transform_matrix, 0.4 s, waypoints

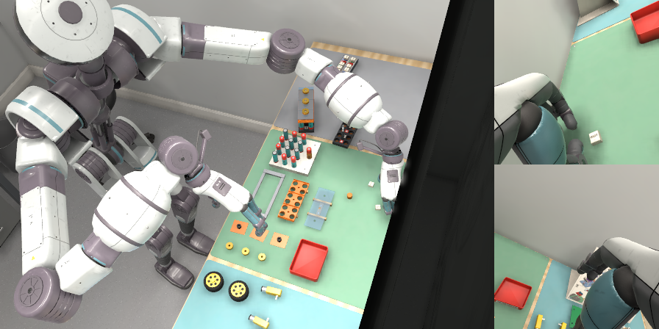R 628 -121 408, 0 0 -100, 100 0 0, 119, tips 21 -14 152, 30 130 154, 6 130 155. L 883 300 32, 0 0 -100, -57 82 0, 7, tips 24 -39 133, 26 -78 135, 9 -55 92. Base. Camera 1128 -562 1558, -40 42 -82, 83 54 -14
right matrix: -0.001 1.000 0.003 0.628 1.000 0.001 -0.002 -0.121 -0.002 0.003 -1.000 0.408; gripper: 0.119; thumb: 0.021 -0.014 0.152; index: 0.030 0.130 0.154; middle: 0.006 0.130 0.155
left matrix: -0.820 -0.573 -0.003 0.883 -0.573 0.820 -0.001 0.300 0.003 0.001 -1.000 0.032; gripper: 0.007; thumb: 0.024 -0.039 0.133; index: 0.026 -0.078 0.135; middle: 0.009 -0.055 0.092
base: 0.000 0.000 0.000

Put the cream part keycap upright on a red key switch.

left matrix: -0.823 -0.564 0.058 0.865 -0.567 0.819 -0.084 0.288 0.000 -0.102 -0.995 0.005; thumb: 0.024 -0.039 0.134; index: 0.026 -0.078 0.136
